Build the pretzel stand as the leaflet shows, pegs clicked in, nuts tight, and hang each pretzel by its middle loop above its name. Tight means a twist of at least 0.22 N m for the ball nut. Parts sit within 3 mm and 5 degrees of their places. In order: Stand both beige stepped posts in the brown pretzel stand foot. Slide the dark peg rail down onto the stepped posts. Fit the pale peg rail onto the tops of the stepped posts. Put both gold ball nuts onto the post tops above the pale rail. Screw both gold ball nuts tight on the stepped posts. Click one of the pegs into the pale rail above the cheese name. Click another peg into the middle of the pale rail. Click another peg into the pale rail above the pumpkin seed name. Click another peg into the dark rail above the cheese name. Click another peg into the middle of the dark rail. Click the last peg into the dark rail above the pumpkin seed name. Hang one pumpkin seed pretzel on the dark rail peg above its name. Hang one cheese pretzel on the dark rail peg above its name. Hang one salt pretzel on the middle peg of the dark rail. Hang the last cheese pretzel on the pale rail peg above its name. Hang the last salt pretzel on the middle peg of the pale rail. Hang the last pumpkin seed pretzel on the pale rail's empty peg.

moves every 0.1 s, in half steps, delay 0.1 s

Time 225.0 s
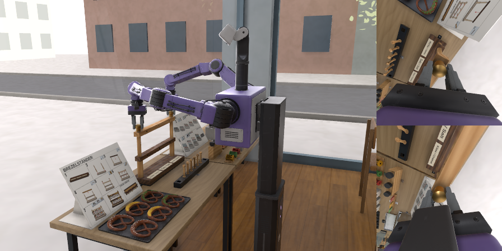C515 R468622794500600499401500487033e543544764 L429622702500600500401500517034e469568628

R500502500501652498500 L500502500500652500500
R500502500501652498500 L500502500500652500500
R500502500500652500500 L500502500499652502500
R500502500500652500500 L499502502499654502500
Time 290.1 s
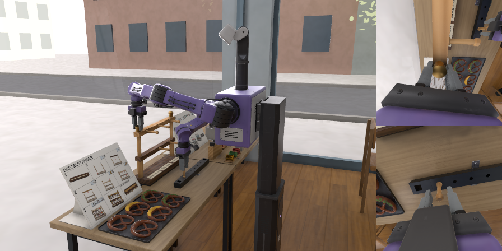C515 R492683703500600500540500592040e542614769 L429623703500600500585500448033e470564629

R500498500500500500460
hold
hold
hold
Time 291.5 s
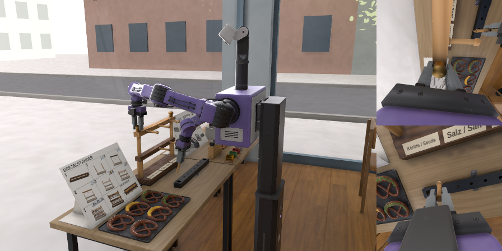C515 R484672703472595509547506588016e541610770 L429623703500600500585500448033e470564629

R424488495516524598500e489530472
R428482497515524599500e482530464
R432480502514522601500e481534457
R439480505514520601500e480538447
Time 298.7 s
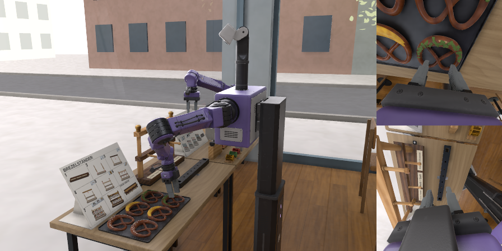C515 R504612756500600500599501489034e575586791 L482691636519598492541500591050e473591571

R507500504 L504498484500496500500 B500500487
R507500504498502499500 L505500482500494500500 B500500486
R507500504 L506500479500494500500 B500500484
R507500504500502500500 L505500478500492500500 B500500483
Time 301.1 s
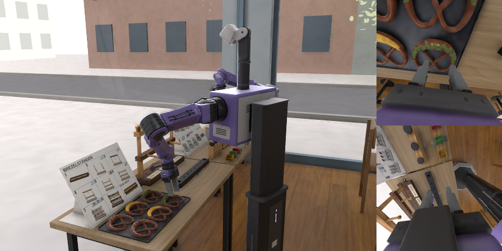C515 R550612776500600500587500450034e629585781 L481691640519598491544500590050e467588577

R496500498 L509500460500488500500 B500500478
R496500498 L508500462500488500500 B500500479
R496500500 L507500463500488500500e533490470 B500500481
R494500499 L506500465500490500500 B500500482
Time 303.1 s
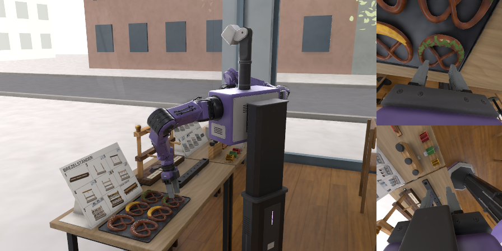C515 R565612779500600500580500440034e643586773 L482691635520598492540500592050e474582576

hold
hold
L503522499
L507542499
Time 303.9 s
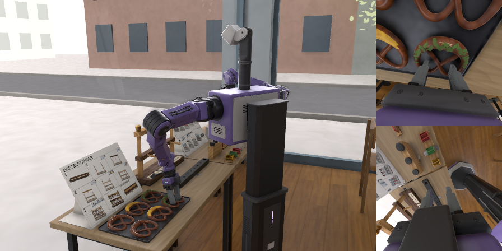C515 R564612779500600500580500440034e643586774 L483699635520598492539500592050e469585580

L503506499501502503500
hold
hold
L500500500500500500497
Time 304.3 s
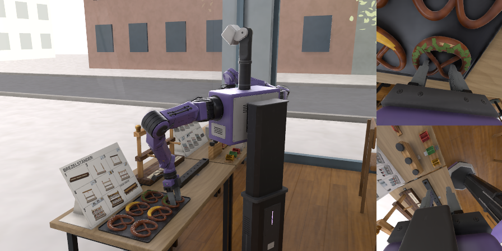C515 R564612779500600500580500440034e643586774 L484701634519598492540500592050e467586581

hold
L500500500500500500497
hold
L500500500500500500497
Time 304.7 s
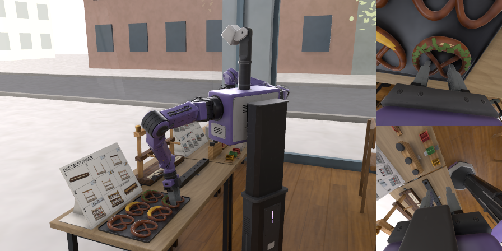C515 R564612779500600500580500440034e643586774 L484701634519598492540500592044e468586581

hold
L500500500500500500497
hold
L500500500500500500497
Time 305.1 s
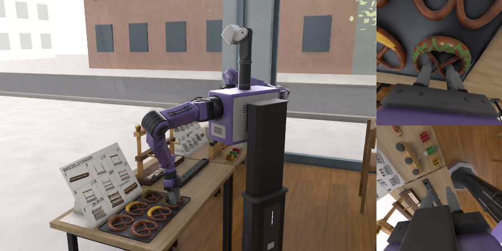C515 R564612779500600500580500440034e643586774 L484701634519598492540500592038e468586581

hold
L500500500500500500497
hold
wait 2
L500478500
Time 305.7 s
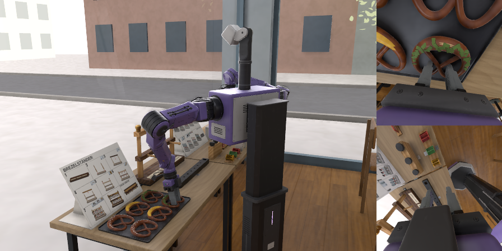C515 R564612779500600500580500440034e643586774 L484701634519598492540500592034e468586581

L498456504500500500497
L491442513498498504500
L482444531498498508500
L464466563498498517500
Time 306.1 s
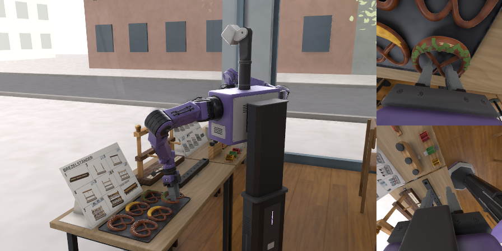C515 R564612778500600500580500440034e643586774 L483694635518598492540500592033e471584578

L444492593498498526500
L431510620500498540500
L424514634503496553500
L429500637511498566500
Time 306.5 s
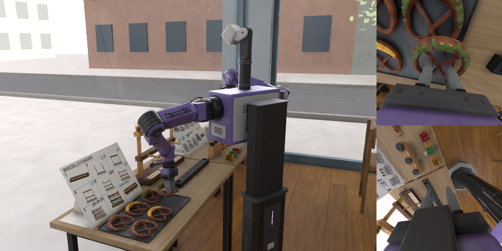C515 R564612778500600500580500440034e643586774 L474693650502600491538508592033e463587586

L441482631518500576500e423520658
L458468624525504580500e442520656
L474462619531506581500e458530667
L486462616536508579500
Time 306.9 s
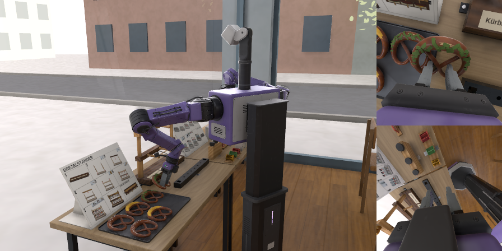C515 R564612779500600500580500440034e643586774 L464691671462592499533515593033e448590612

L495464612540510576500
L503460605543512575500
L507454598544514573500
L504448589545514572500
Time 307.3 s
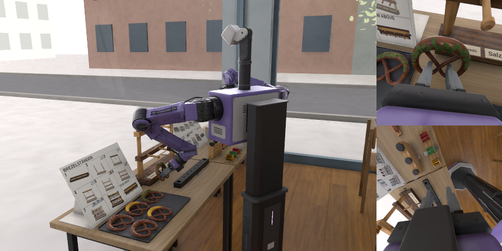C515 R564612779500600500580500440034e643586774 L463684689427565520533509594033e445595642

L498444584542514568500
L485450571535510556500
L475462555526508542500
L478478531514504525500
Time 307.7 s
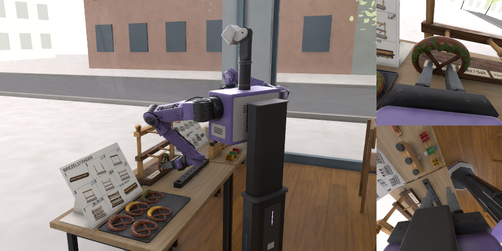C515 R564613779500600500580500440034e643586774 L462676702412529537539501592033e455596672

hold
L496496504
hold
hold
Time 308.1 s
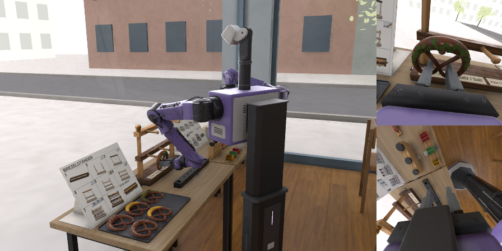C515 R564612779500600500580500440034e643586774 L459674705410520539540500592033e459595679

hold
L482498504502500501500
L464498513
L445498520
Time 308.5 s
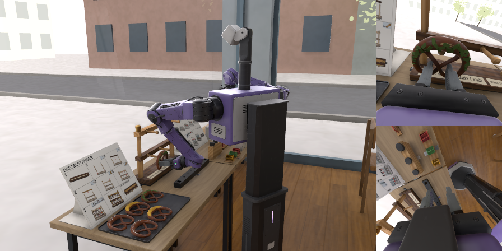C515 R564613779500600500580500440034e643586774 L458674706410520539540500592033e459595678

L439500523
L440502526
L445506524
L460510518
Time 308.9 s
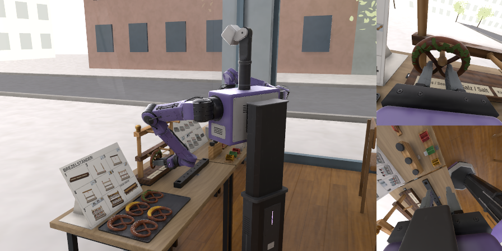C515 R564612779500600500580500440034e643586774 L449674710410520539540499592033e454595670

L475512510
L489510504
hold
hold
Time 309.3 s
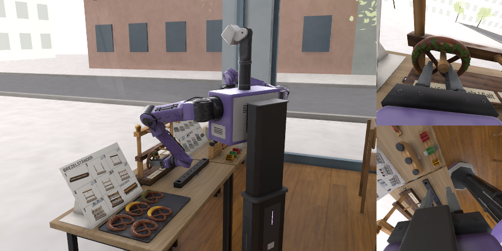C515 R564612779500600500580500440034e643586774 L444676712410520539540499592033e452596666

hold
L500500500500500500514
hold
hold
hold
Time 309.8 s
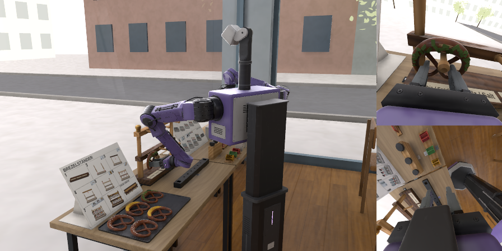C515 R564612779500600500580500440034e643586774 L444676712410520539540499592047e452596666

L504500497
L522496491
L543492481499500497500
L556494463495498488500
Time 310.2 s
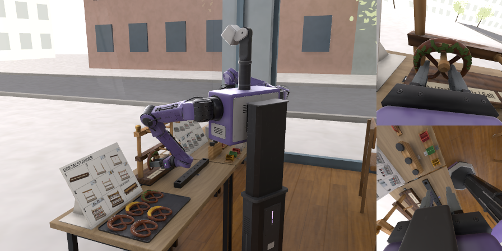C515 R564612779500600500580500440034e643586774 L445676711410520539540499592047e452596667

L556500447489496477500
L531518424478494460500
L506534407471492443500
L486546390463492430500
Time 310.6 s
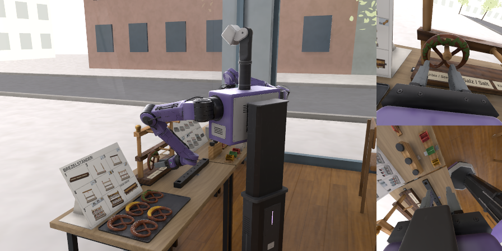C515 R564613779500600500580500440034e643586774 L454676704412532536538500592047e451595664

L478552379463492423503
L482552366465494422500
L491550352467496423500
L505544343472498426500
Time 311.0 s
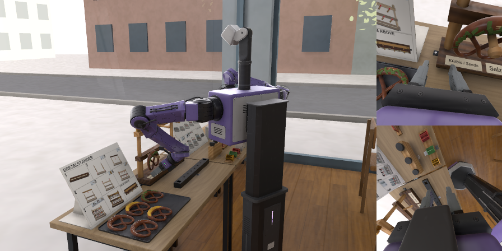C515 R564612779500600500580500440034e643586774 L450685681435574519535507593050e446588618

L517536341476500427500e635514250
L529526340480500434500
L533516337481500439500
L536504335482500446500
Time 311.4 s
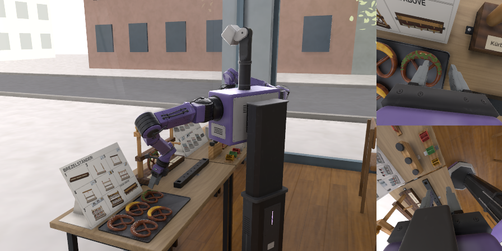C515 R564612778500600500580500440034e643586774 L452691659466594508537506593050e462590587

L541496335483500449500
L545486335485500454500
L548482338486500457500
L549482345488500461500
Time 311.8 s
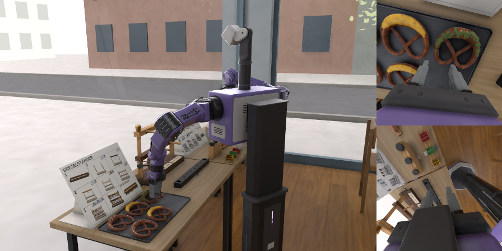C515 R564612779500600500580500440034e643586774 L459690629497600498539503592050e488582568

L546488360490502466500
L540504390493502474500
L530518423494502481500
L519520458
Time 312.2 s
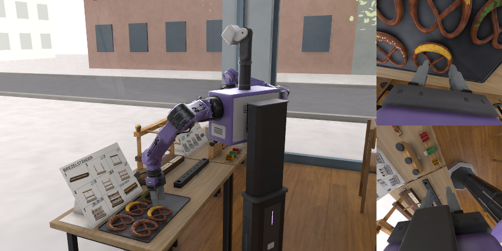C515 R564612778500600500580500440034e643586774 L466688609514599493539500592050e496575566

hold
L503504495499500497500
hold
hold
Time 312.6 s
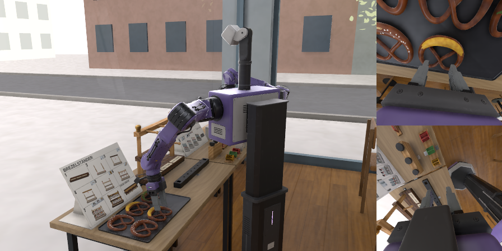C515 R564612779500600500580500440034e643586774 L468691603519598492540500592050e496575566

hold
L505522498
L508542497
L511556496
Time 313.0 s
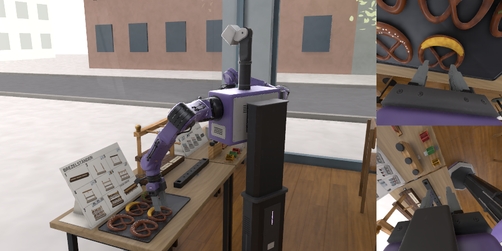C515 R564612779500600500580500440034e643586774 L469693603519598492540500592050e495575566

L511554496
L508536497
hold
hold
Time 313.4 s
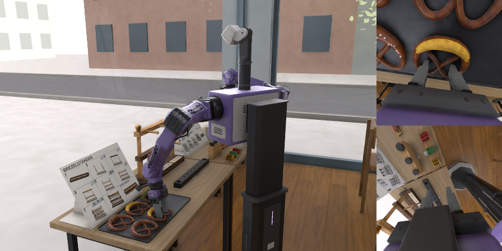C515 R564612779500600500580500440034e643586774 L470701603519598492540500592050e492580567

L500502500
L500500500500500500497
hold
L500500500500500500497
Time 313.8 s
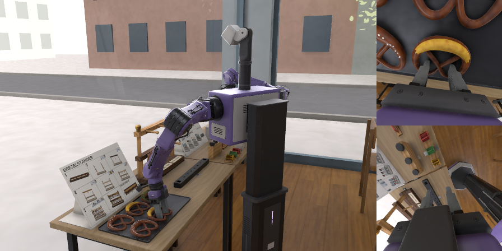C515 R564612779500600500580500440034e643586774 L470701603519598492540500592047e491581567

hold
L500500500500500500497
hold
L500500500500500500497
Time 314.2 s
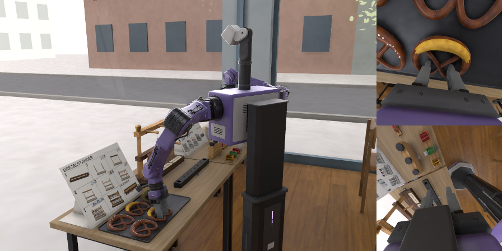C515 R564612779500600500580500440034e643586774 L470701603519598492540500592041e491581567

hold
L500500500500500500497
hold
L500500500500500500497
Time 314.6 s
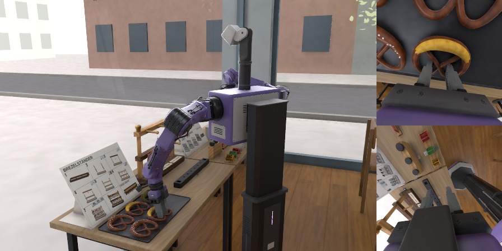C515 R564612779500600500580500440034e643586774 L470701603519598492540500592035e491581567

hold
L500500500500500500497
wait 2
L500478500
L500454504
L497438523499502502500
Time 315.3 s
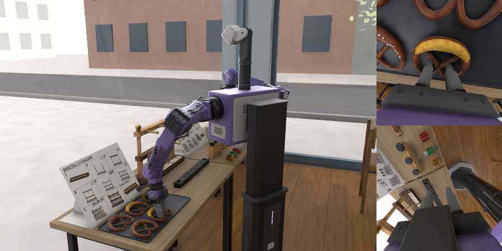C515 R564612779500600500580500440034e643586774 L470700603519598492540500592033e492580567

L495434549498502504500
L491448589497504505500
L488462622496504507500
L486480648497504510500
